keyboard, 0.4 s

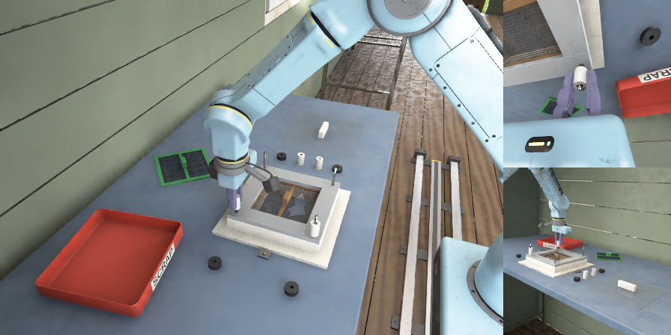R -37 505 585, 0 100 -1, -39 -1 -92, 18. Base. Camera 585, 0 58 81, 100 0 0

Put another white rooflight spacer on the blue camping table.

> d1 r60 s21 x18
